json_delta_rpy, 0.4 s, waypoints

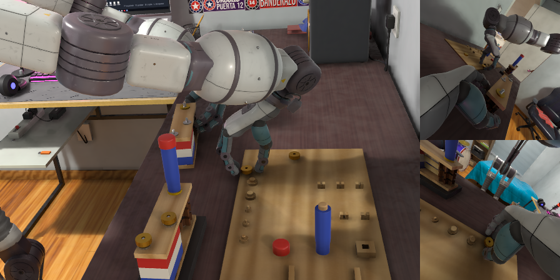R 717 -47 30, -1 0 -100, -98 18 0, 35, tips 21 30 153, 34 86 155, 9 86 154. L 581 199 48, -69 -61 -38, -67 74 1, 70, tips 21 -13 153, 30 -103 154, 6 -103 154. Base. Camera 666 -1069 634, -2 89 -46, 100 -2 -10

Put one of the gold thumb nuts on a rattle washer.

{"right": {"position": {"x": 0.2, "y": -0.1, "z": -0.8}, "rotation": {"roll": 0.0, "pitch": 0.1, "yaw": 0.0}, "grip": 0.19, "thumb": {"thumb_x": -0.1, "thumb_y": 7.5, "thumb_z": 0.2}, "index": {"index_x": 0.0, "index_y": -9.1, "index_z": 0.1}, "middle": {"middle_x": 0.0, "middle_y": -7.3, "middle_z": 0.0}}, "left": {"position": {"x": 0.3, "y": 0.0, "z": 0.0}, "grip": 0.48, "thumb": {"thumb_x": 0.1, "thumb_y": -7.2, "thumb_z": 0.0}, "index": {"index_x": 0.0, "index_y": 7.9, "index_z": 0.0}, "middle": {"middle_x": 0.0, "middle_y": 7.3, "middle_z": 0.1}}, "base": {"forward": 0.1, "left": 0.0, "turn_left": 0.0}}
